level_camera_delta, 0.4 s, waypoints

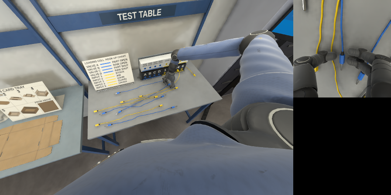R 232 835 690, 0 100 0, -56 0 83, 26, tips 0 -25 158, 15 24 160, -15 23 160. Base. Head -17 57. Camera 841, 0 84 53, 100 0 0

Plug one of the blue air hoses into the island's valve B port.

R500500501501500499488t500506500i500492500m500492500 B500500500 E501500
